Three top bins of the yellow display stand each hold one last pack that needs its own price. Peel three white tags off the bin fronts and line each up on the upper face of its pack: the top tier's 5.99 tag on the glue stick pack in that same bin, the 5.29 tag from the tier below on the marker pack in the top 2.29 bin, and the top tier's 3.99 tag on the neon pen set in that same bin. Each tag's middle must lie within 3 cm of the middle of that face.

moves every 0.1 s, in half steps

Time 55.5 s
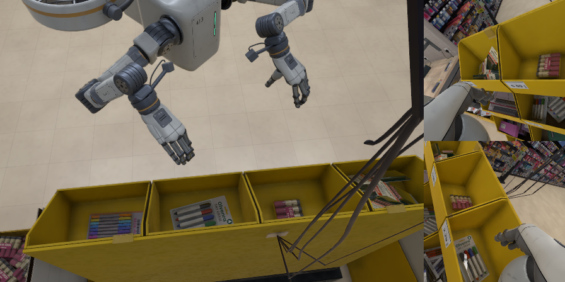C560 R477692356501600500576499435096t515488623i521606624m504606625r487607622l472604602e414689394 L559698405500600500424500565096t515512623i521394624m504394625r487393622l472396602e574665479

hold
Rm500498500
Ri498500500m500481499r500489501l500498501
Ri496500500m500456485r500458494l502476507
Ri495500500m502446462r502437467l506446496
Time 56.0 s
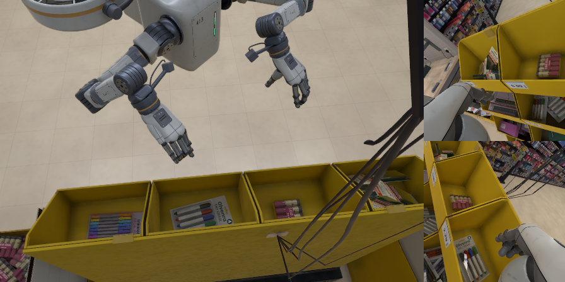C560 R477692356501600500576499435085t515488623i518605624m504570616r487575619l473587608e414689394 L559698405500600500424500565096t515512623i521394624m504394625r487393622l472396602e574665479

Rm502461457r503451448l507440468
Ri498500500m502484471l505464455
Rl501490466
Rm500499494l500501485
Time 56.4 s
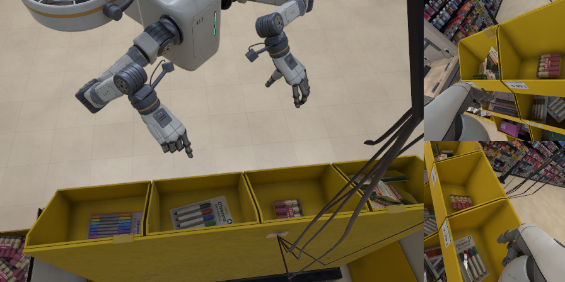C560 R477692356501600500576499435072t515488623i515605624m506544579r490539571l479538564e414689394 L559698405500600500424500565096t515512623i521394624m504394625r487393622l472396602e574665479

Rm500500495r500501495
Rl500501497
Re505508497
Re513514492
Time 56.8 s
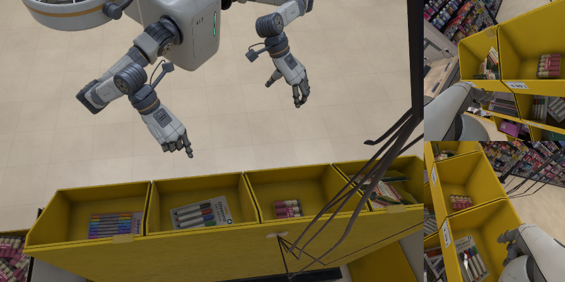C560 R476692356501600500576499435072t515488623i515606624m506544574r490540566l478539560e414690394 L559698405500600500424500565096t515512623i521394624m504394625r487393622l472396602e574665479

hold
Re513514492
Re513518492
Re518516491
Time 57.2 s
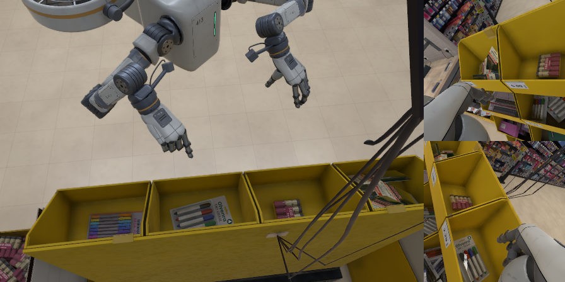C560 R476692356501600500576499435072t515488623i515606624m506544574r490540566l478539560e417693392 L559698405500600500424500565096t515512623i521394624m504394625r487393622l472396602e574665479

Re522516489
Re520520491
R512504500498500498500t500510502i500490502 L506500511
R536508500495504493500t500512502i500489502 L519500535
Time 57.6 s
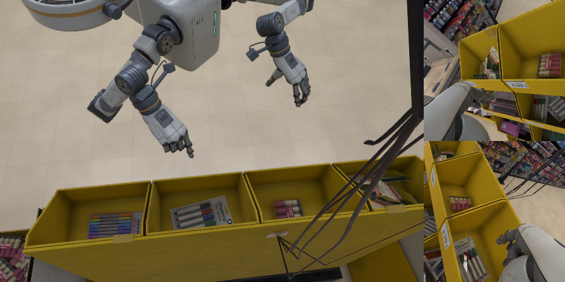C560 R478692356502600499575497434063t515493624i515599625m506544574r490540566l478539559e421697390 L560698407500600500424500565096t515512623i521394624m504394625r487393622l472396602e575665479

R561512502490508488500t500514501i500487501 L531500558
R577516500486510486500t500510500i500489500 L541500575
R587518500484510483500t500508499i500490499 L545500584
R595518501483512481500t500509499i500490499e508486491 L546500591
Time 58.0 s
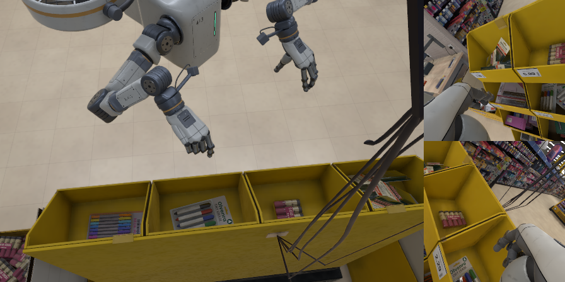C560 R496696355512599488569483430042t515507624i515584625m506544574r490540566l478539559e421696390 L569698424500600499424501565096t515512623i521394624m504394625r487393622l472396602e582668494

R591518502485512481500t500510500i500488500e506466489 L545500586
R576514504486510484500t500511500i500489500e500458490 L537502571
R559512501488508486500t500510500i500495500 L530500555
R555512501490508488500t500499500 L526500551
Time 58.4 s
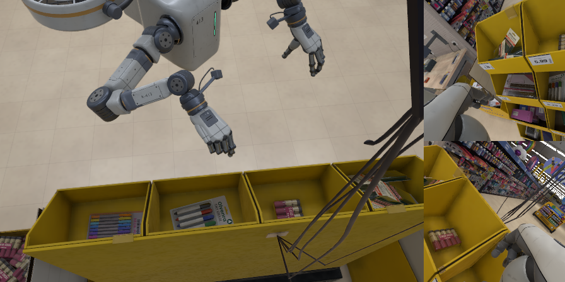C560 R512699356521595478561469427024t515520624i515574625m506544574r490540566l478539559e424690387 L576698439500600499424500565096t515512623i521394624m504394625r487393622l472396602e585670512

R570514505488510486500t501508499i501488498m500500499r500500499l501500499 L535500562e498506577
R589518510483512481500t500503500i500498500m501500500r499500500l501500500 L545500582e490508600
R598518520481514481500t501513498i501490498m500500499r500500499l500500499 L551500595
R597518528479516480500t499500500i499504501 L550500595
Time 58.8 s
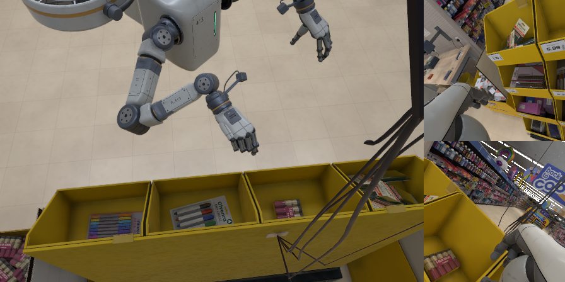C560 R532703358530588464549453427013t516527623i516565624m506544573r490540565l479539559e442704383 L586698457500600499424500565096t515512623i521394624m504394625r487393622l472396602e583673533

R598520532477516478500m500500501r500500501l500500501 L550500595502502500500
R596520536475516478500t499495501m500500501r500500501 L548500591
R595520540475518478500 L545500584500500500500
R593518541475518480500 L539500573
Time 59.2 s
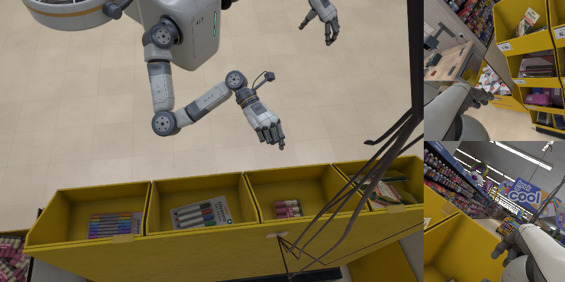C560 R553707366538575445531434431020t515522624i515571625m506543574r490540566l479539560e466717388 L596698476500600499424500565096t515512623i521394624m504394625r487393622l472396602e574676553

R592516543477518480500e596526544 L531500560
R590516545477516480500e592516547 L525500545
R580514541479514482500e579512549 L516500527
R569512535482512485500e569506548
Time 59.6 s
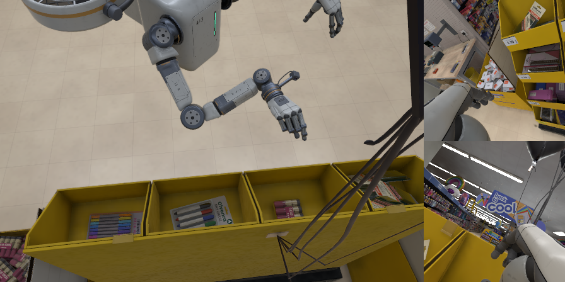C560 R572710375539559430514421441020t515522624i515571625m506543574r490540566l479539560e486721399 L600698485500600500424500565096t515512623i521394624m504394625r487393622l472396602e567677561

R554508527485510490500
R543508521489508492500
R524504512493504495500 L500500500
R509502506
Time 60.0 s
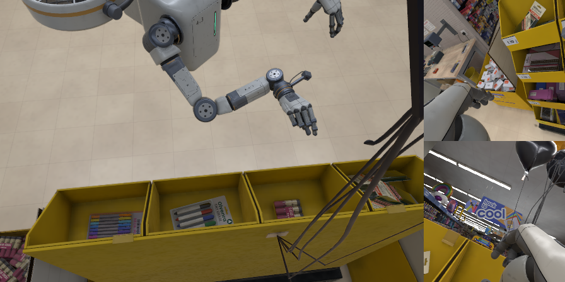C560 R580711378538552423507416446020t515522624i515571625m506543574r490540566l479539560e496721406 L600698485500600500424500565096t515512623i521394624m504394625r487393622l472396602e567677561

hold
hold
hold
R500506500 L500504500
R500516500e500514498 L500514500e500514500
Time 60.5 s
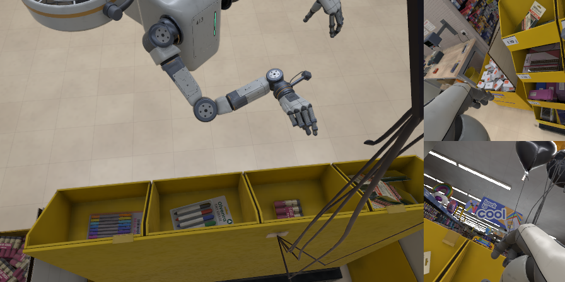C560 R580711378539552424507416446020t515522624i515571625m506543574r490540566l479539560e496721406 L600698485500600500424500565096t515512623i521394624m504394625r487393622l472396602e567677561

R500528500e500528498 L500528500e500530500
R500540498e500540500 L500540500e500540500
R500548500e498544502 L500550500e498542502
R500548500e498544502 L500550500e497542504
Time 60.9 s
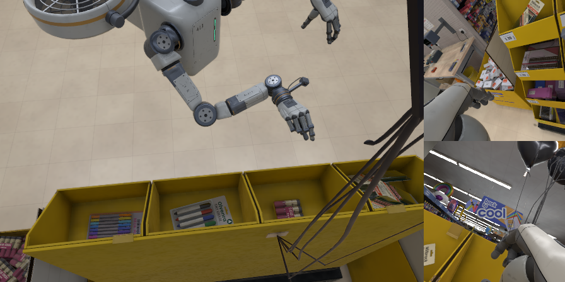C560 R580720378538552424507416446020t515522624i515571625m506543574r490540566l479539560e496729406 L600707485500600500424500565096t515512623i521394624m504394625r487393622l472396602e567685562

R500542500e500540500 L500542500e500540502
R500540500e500540500 L500540500e500540500
R500538500e500540500 L500538500e500540500
R500538500e500540500 L500538500e500540500
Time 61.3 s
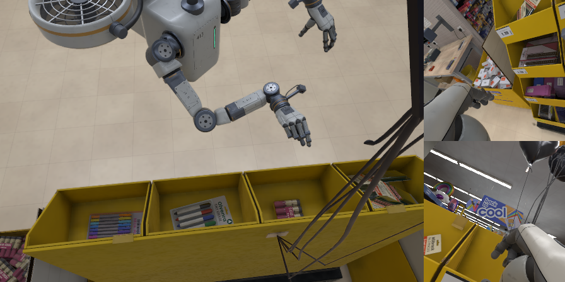C560 R580729378538552424507416446020t515522624i515571625m506543574r490540566l479539560e495738406 L600716485500600500424500565096t515512623i521394624m504394625r487393622l472396602e567694562

R500540500e500540500 L500540500e500540500
R500538500e500538500 L500538500e500540500
R500540500e500540500 L500540500e500540500
R500538500e500540500 L500540500e500540500
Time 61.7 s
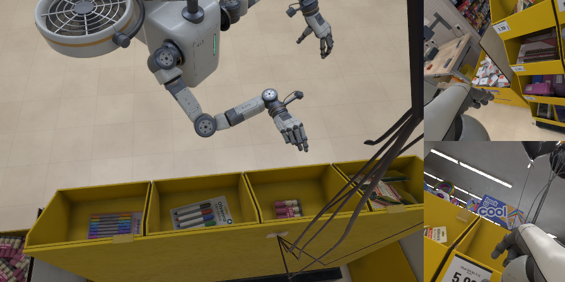C560 R580738378539552424507416446020t515522624i515571625m506543574r490540566l479539560e495747406 L600725485500600500424500565096t515512623i521394624m504394625r487393622l472396602e567703562

R500538500e500538500 L500538500e500540500
R500536500e500538498 L500536500e500538498
R500530500e503536496 L500530500e503540496
R500516500e503524496 L500516500e505526497
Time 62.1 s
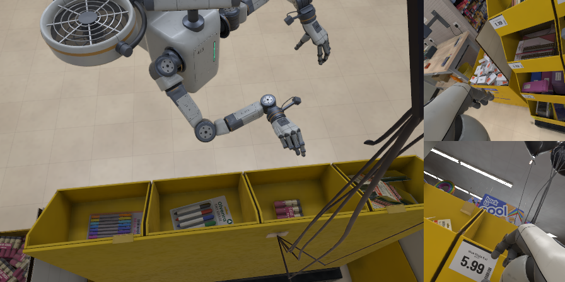C560 R580746378539552424507416446020t515522624i515571625m506543574r490540566l479539560e496755406 L600733485500600500424500565096t515512623i521394624m504394625r487393622l472396602e567712561

L500504500
hold
hold
hold
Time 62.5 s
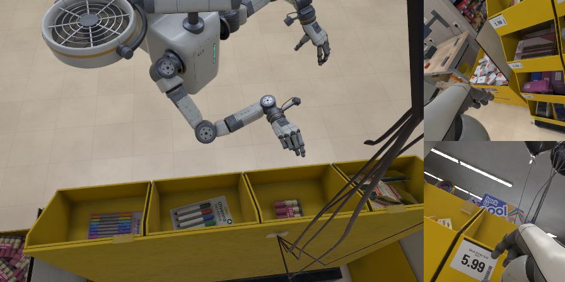C560 R580746378539552424507416446020t515522624i515571625m506543574r490540566l479539560e496756406 L600733485500600500424500565096t515512623i521394624m504394625r487393622l472396602e567713561

hold
R500500498
R499498494
R500496490
R500496490
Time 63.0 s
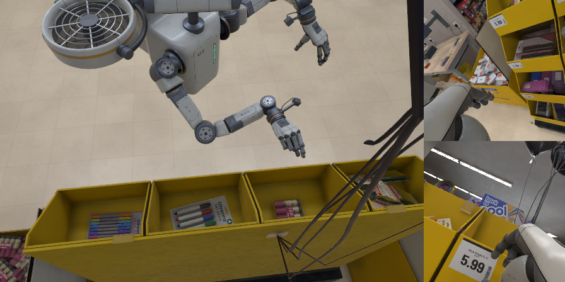C560 R580746377539552424507416446020t515522624i515571625m506543574r490540566l479539560e496756405 L600733485500600500424500565096t515512623i521394624m504394625r487393622l472396602e567713561

R500496490
R500496490
R500496488
R500496490
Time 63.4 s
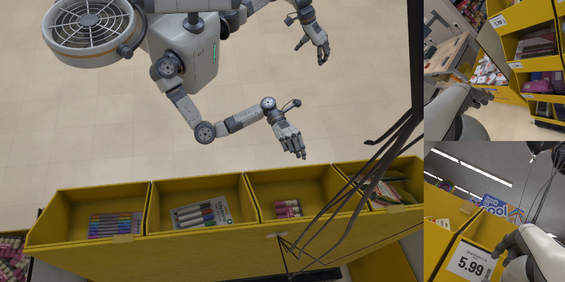C560 R580745375538552424507416446020t515522624i515571625m506543574r490540566l479539560e495756404 L600733485500600500424500565096t515512623i521394624m504394625r487393622l472396602e567713561

R502496490
R502496490
R500498490
R499500492
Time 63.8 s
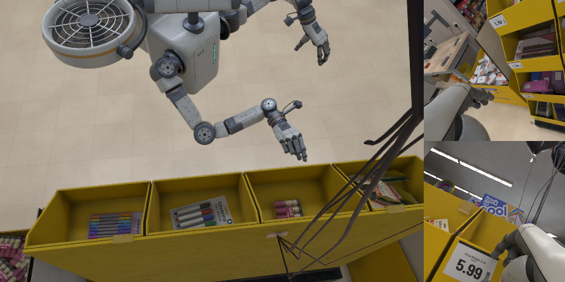C560 R580744373538552424507416446020t515522624i515571625m506543574r490540566l479539560e495755404 L600733485500600500424500565096t515512623i521394624m504394625r487393622l472396602e567713561

R501500492
R501500492
R500500490
R500500490
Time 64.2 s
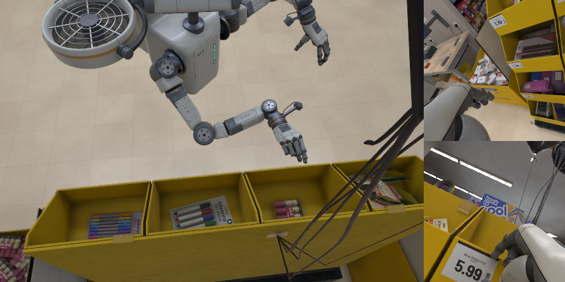C560 R580744371539552424507416446020t515522624i515571625m506543574r490540566l479539560e495755403 L600733485500600500424500565096t515512623i521394624m504394625r487393622l472396602e567713561

R502502490
R501502492
R500500500
hold
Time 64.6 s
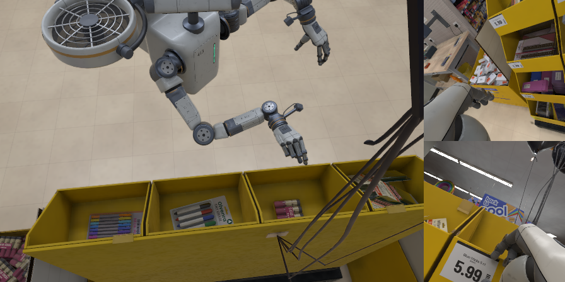C560 R580744370539552424507416446020t515522624i515570625m506543574r490540566l479539560e494755403 L600733485500600500424500565096t515512623i521394624m504394625r487393622l472396602e567713561

Ri499502500
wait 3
Ri500502501
R500498500
hold
R501498496i500501500
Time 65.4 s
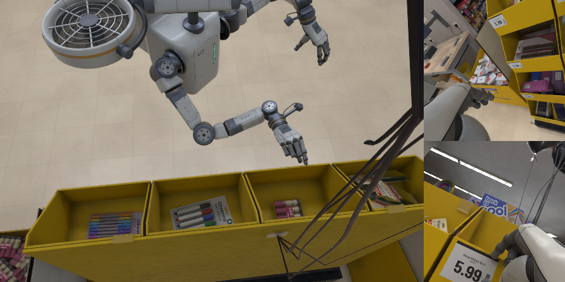C560 R580744370538552424507416446021t515522624i515572626m506543574r490540566l479539560e495755403 L600733485500600500424500565096t515512623i521394624m504394625r487393622l472396602e567713561

R499500494
R499504494
R501510496
R501512496
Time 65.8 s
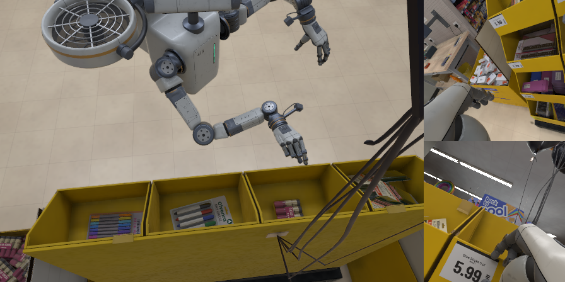C560 R580744370539551424507416447020t515522624i515571625m506543574r490540566l479539560e494755403 L600733485500600500424500565096t515512623i521394624m504394625r487393622l472396602e567713561

R501512496
R500510498
R500510502
R499510506
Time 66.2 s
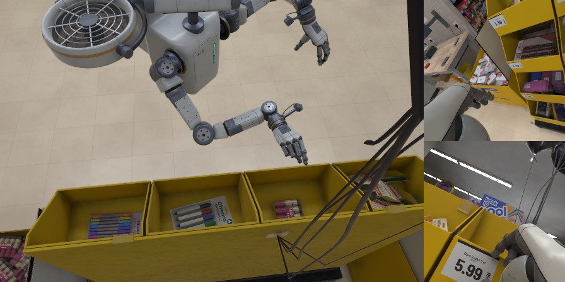C560 R580745370539551423506416447021t515522624i515574626m506543574r490540566l479539560e494755403 L600733485500600500424500565096t515512623i521394624m504394625r487393622l472396602e567713561

R498510510i499497499
R498510514502500500500
R498514514i500493499
R499516508i500493499
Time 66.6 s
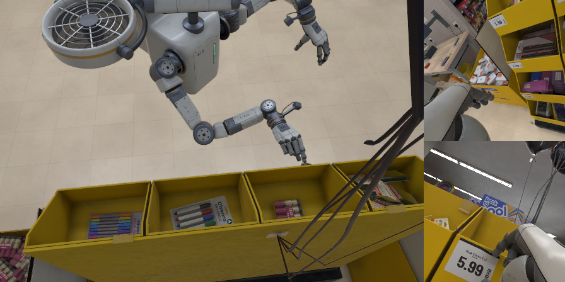C560 R580746373539551423506416447023t515522624i514576626m506543574r490540566l479539560e494756404 L600733485500600500424500565096t515512623i521394624m504394625r487393622l472396602e567713561

R499516504i500492499
R500520500i500492499
R500520498i500497500
R500518498i500501501
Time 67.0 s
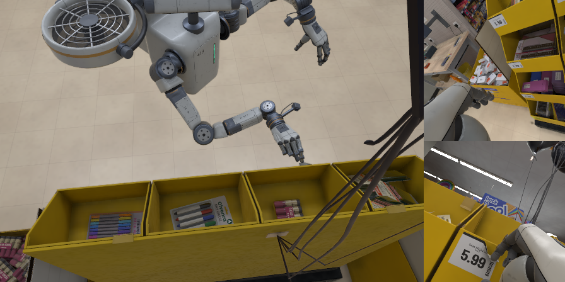C560 R579749374539552424507416446018t515522624i515567624m506543574r490540566l479539560e494757405 L600733485500600500424500565096t515512623i521394624m504394625r487393622l472396602e567713561

R502514498i500503501
R503506494i500503500
R501500492i500502500
R499498492
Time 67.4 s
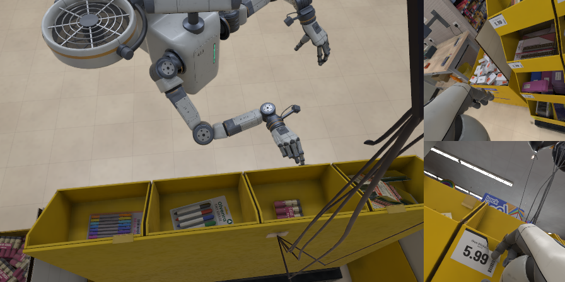C560 R580751372539552424507416446020t515522624i515571625m506543574r490540566l479539560e494758405 L600733485500600500424500565096t515512623i521394624m504394625r487393622l472396602e567713561

hold
hold
hold
R501498496492500499500t500505500i500496500
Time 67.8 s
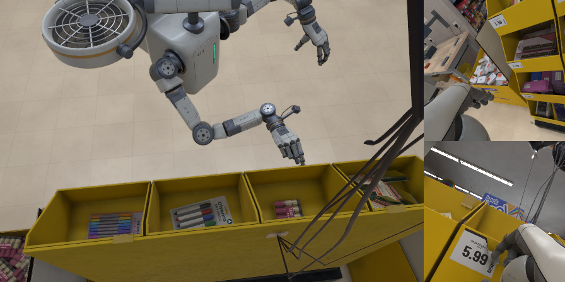C560 R580751372539552424507416446020t515522624i515571625m506543574r490540566l479539560e493758405 L600733485500600500424500565096t515512623i521394624m504394625r487393622l472396602e567713561

R501494494484500497500
R502492490478500497500t500505500i500495500
R502492490476500496500t500505500i500495500
R502494490474500498500t500504500i500495500
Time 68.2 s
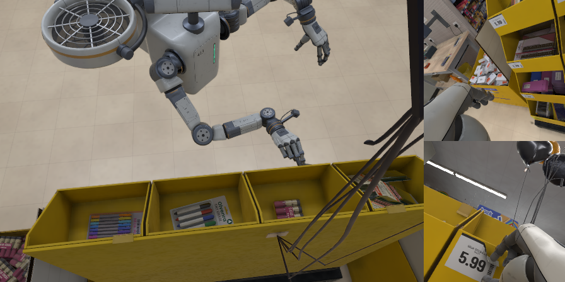C560 R580749370540539417505409459011t515528624i515566625m506543574r490540566l479539560e493757404 L600733485500600500424500565096t515512623i521394624m504394625r487393622l472396602e567713561

R501494492474500498500t500504500i500495500
R501494492476500496500t500504500i500495500
R501496494478500497500t500504500i501495500
R501498494482500499500t500505500i501495500
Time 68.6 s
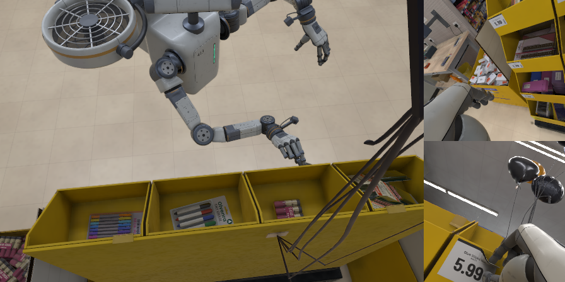C560 R580747368540523411503403476003t515533624i516559626m506543574r490540566l479539560e493757404 L600733485500600500424500565096t515512623i521394624m504394625r487393622l472396602e567713561

R501496494486500500500t500505500i501495500
R501494496492500499500t500505500i501495500
R500494498t500505500i501494500
R500496498t500505500
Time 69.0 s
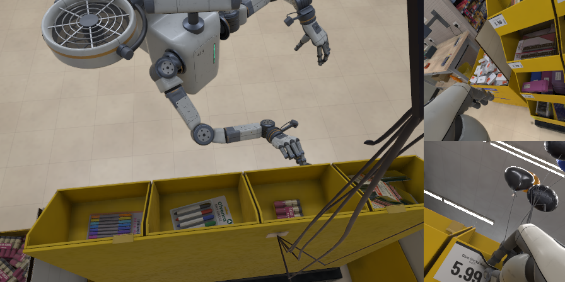C560 R580746367540516410502401483000t515539625i517554626m506543574r490540566l479539560e493756403 L600733485500600500424500565096t515512623i521394624m504394625r487393622l472396602e567713561

R500498498t500505498i500494498l500500499
Rt501514494i502485493m500500497r500500497l500500498
Rt503523489i505476488l501500497
Rt503525488i505475487m500500497r500500497
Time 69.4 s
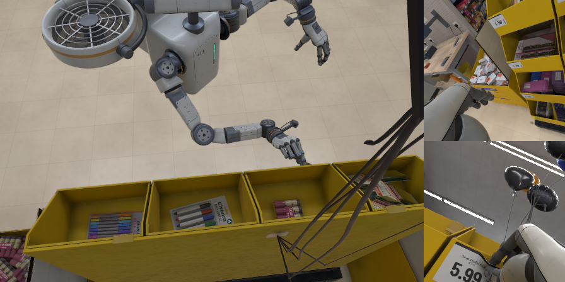C560 R580745367540516410502401483000t515541624i517552625m506544572r490540565l478539558e493756403 L600733485500600500424500565096t515512623i521394624m504394625r487393622l472396602e567713561

Rm500500497r500500497l501501497
Rm500500497r500500497
R500498502m500500497r500500497l500500498
R501494504m500500497r500500497l500500498
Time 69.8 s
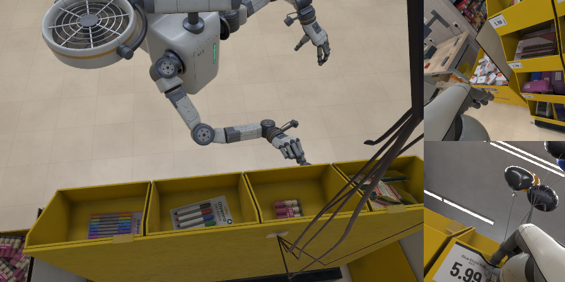C560 R580745367540517410502402483000t516542624i517552625m506544568r490540561l479540555e493756403 L600733485500600500424500565096t515512623i521394624m504394625r487393622l472396602e567713561

R501492506
R500492510m500500497r500501498l500501498
R502490512
R502490514
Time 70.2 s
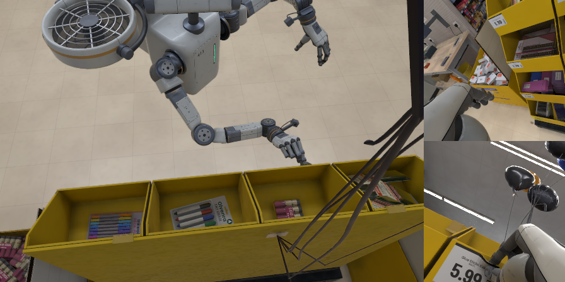C560 R581745367540517410502402482000t516541624i517551625m506544565r490541558l478541552e493756403 L601733485500600500424500565096t515512623i521394624m504394625r487393622l472396602e567713561

R501488516m500501498r500501499l500501499
R503488521
R502486523
R500486522t502525488r499501499l500500499e503494496
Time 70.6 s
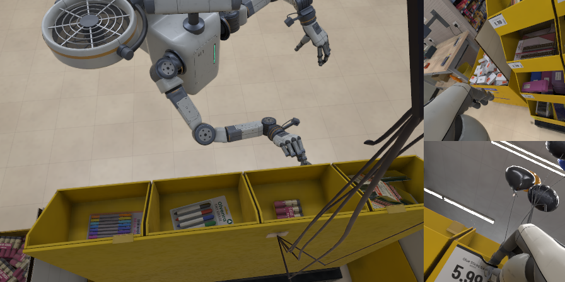C560 R581745368539518410503402482000t516541624i517551625m506545563r490541557l478542552e494756404 L601733484500600500424500565096t515512623i521394624m504394625r487393622l472396602e567713561

R500484524500498498500
R500482526502498498500
R499478530510496500500
R496470536518496501500
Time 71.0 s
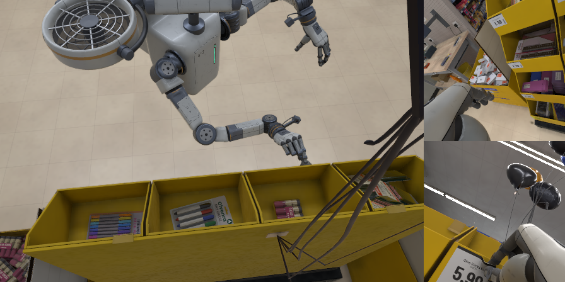C560 R582744369539522411503403477000t517541624i517551625m506545563r490542556l478542551e495755404 L601733484500600500424500565096t515512623i521394624m504394625r487393622l472396602e567713561

R493460541526498500500
R492448551530498501500
R491448545534500503500
R496464526536500506500
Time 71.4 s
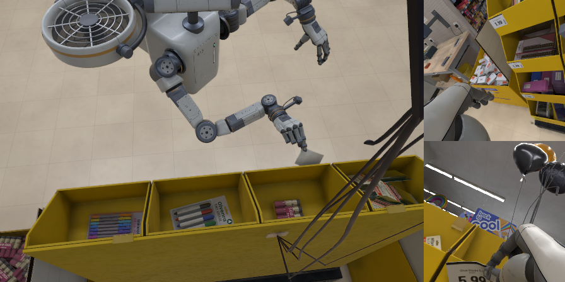C560 R580736378539543418505410456000t517540624i517550625m506545563r490542556l478542551e497754405 L600733485500600500424500565096t515512623i521394624m504394625r487393622l472396602e567713561

R500480512522500503500
R499492506
hold
hold
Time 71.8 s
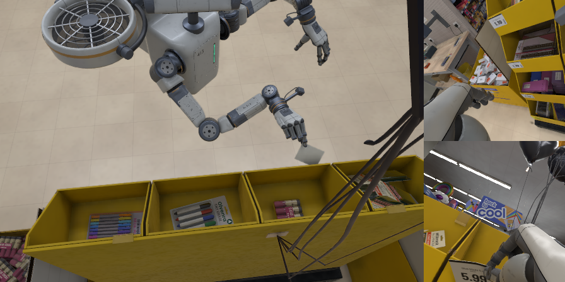C560 R580734380538551423506415447000t517540624i517550625m506545563r490542556l478542551e500753407 L600733485500600500424500565096t515512623i521394624m504394625r487393622l472396602e567713561

hold
hold
R492474501509500497500
R484448497517500497500
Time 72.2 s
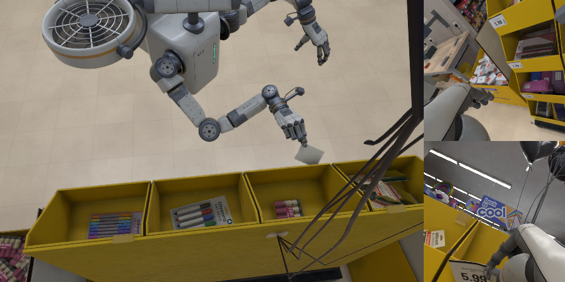C560 R580732380539552424506416445000t517540624i517550625m506545563r490542556l478542551e500753406 L600733485500600500424500565096t515512623i521394624m504394625r487393622l472396602e567713561

R477432490523502498500e518466491
R474428475529504497500e520458487
R473440451533506497500e515460484
R475464431533506497500e507466483
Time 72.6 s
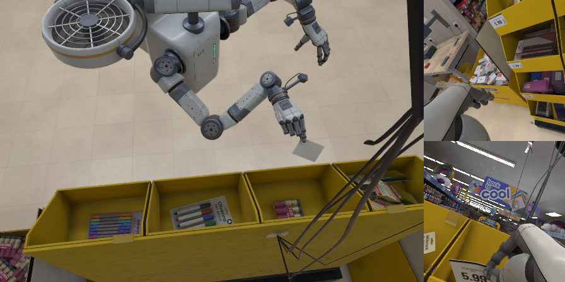C560 R574718375538566436502430429000t517540624i517550625m506545563r490542556l478542551e504745404 L600733485500600500424500565096t515512623i521394624m504394625r487393622l472396602e567713561

R476488423535508499500e499474482
R476508425535508499500e495482483
R476526435534506501500
R475536441534506501500
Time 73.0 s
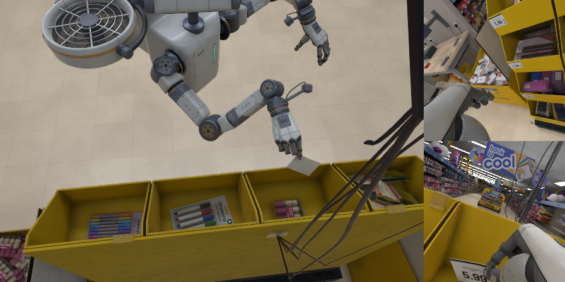C560 R569720360535581454498451413000t517540624i517550625m506545563r490542556l478542551e503741400 L600733485500600500424500565096t515512623i521394624m504394625r487393622l472396602e567713561

R476544448534506503500
R476548449534504503500
R477544456532504503500
R478544460530504503500
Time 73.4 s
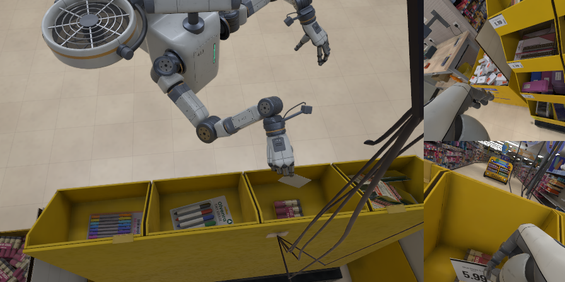C560 R563730349532591475496475403000t517540624i517550625m506545563r490542556l478542551e501740398 L600733485500600500424500565096t515512623i521394624m504394625r487393622l472396602e567713561

R483536467524504502500
R486532471518504501500t502527487r500501499
R493532483510502500500
R497534491
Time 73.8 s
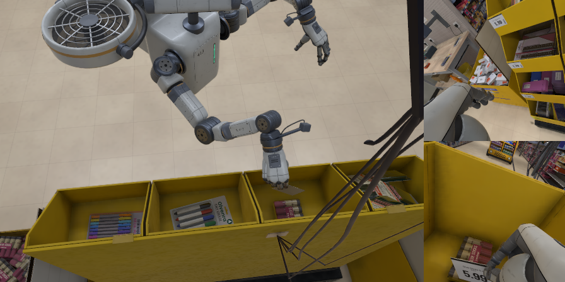C560 R560738344531594488494489401000t517541624i517550625m506545563r490543556l478542551e499740397 L600733485500600500424500565096t515512623i521394624m504394625r487393622l472396602e567713561

R500532488e483512491
R503530480e480502485
R503530470498500502500e484500487
R504526464496500501500
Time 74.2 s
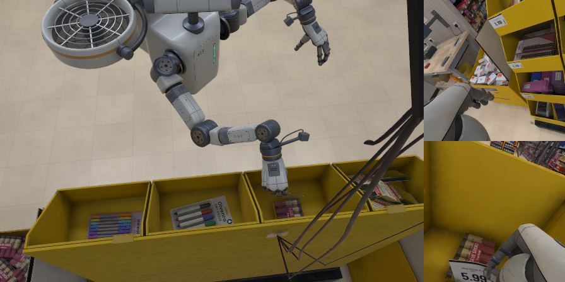C560 R561745340531594488494489401000t517541624i517550625m506545563r490543556l478542551e496741395 L600733485500600500424500565096t515512623i521394624m504394625r487393622l472396602e567713561

R504524460496500499500
R504524460496500499500
R502524460496500499500
R503524458494500499500
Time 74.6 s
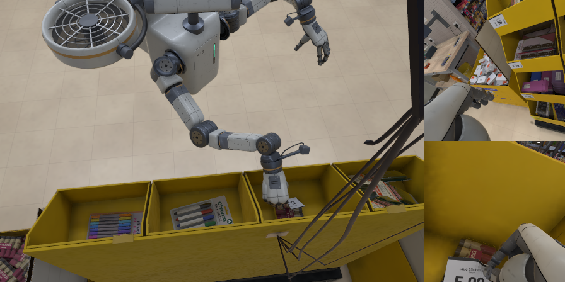C560 R562750331531594485494486401000t517541624i517550625m506545563r490543556l478542551e495741394 L600733485500600500424500565096t515512623i521394624m504394625r487393622l472396602e567713561

R503522458494500499500
R502520460
R502512476496500499500
R502506490
